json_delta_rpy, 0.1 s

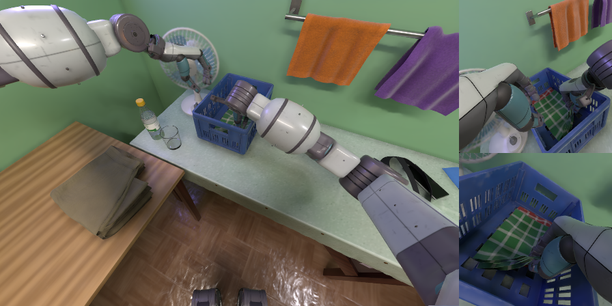R 760 -48 837, -2 8 -100, 90 -43 -5, 0, tips 21 45 153, 31 64 155, 6 64 154. L 782 106 1033, -3 -31 -95, -73 65 -19, 32, tips 21 -32 154, 29 -84 155, 5 -84 154. Base. Head 0 54. Camera 209 0 1383, 58 0 -81, 0 -100 0

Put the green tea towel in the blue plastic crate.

{"right": {"position": {"x": -1.5, "y": 0.6, "z": -4.3}, "rotation": {"roll": -0.6, "pitch": 1.1, "yaw": -0.4}}, "left": {"position": {"x": -1.6, "y": 3.8, "z": 5.5}, "rotation": {"roll": -0.4, "pitch": 0.0, "yaw": 0.1}}}
